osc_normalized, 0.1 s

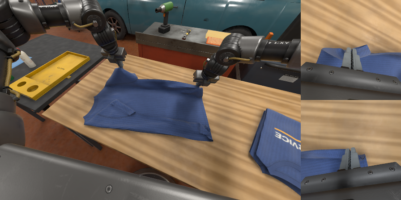R 659 -164 98, 41 4 -91, 9 -100 0, 3. L 645 297 176, 38 -1 -93, -2 -100 0, 3. Base. Head 12 52. Camera 124 15 560, 61 13 -78, 20 -98 0

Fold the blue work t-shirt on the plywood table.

[-0.052, -0.002, 0.005, -0.001, -0.022, 0.001, 0.95, -0.091, -0.006, 0.011, 0.004, 0.010, 0.035, 1.00, 0.000, 0.000, 0.000, 0.000, 0.000]
